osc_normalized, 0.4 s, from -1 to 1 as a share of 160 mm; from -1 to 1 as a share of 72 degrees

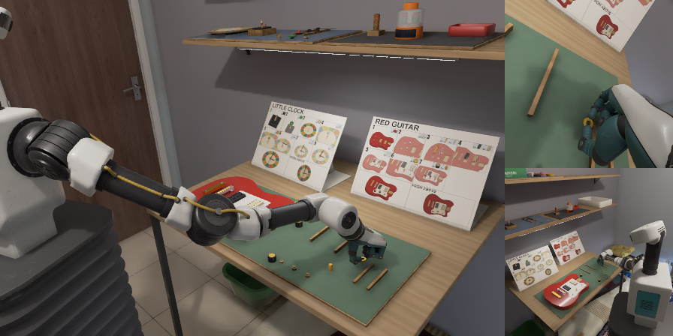R 443 -700 804, 0 0 -100, 81 -59 0, 4, tips 18 32 106, 18 60 108, 7 44 65, -10 40 58, -21 40 53. Base. Camera -451 -839 1504, 81 42 -41, 43 -90 -8

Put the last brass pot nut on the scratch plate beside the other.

[0.086, 0.167, 0.390, -0.022, -0.043, 0.105, 1.00, 0.000, 0.000, 0.000, 0.000, 0.000, 0.000, 0.000, 0.007, -0.009, -0.001, 0.005, -0.006, -0.002, 0.006, -0.006, 0.000, 0.000, 0.000]
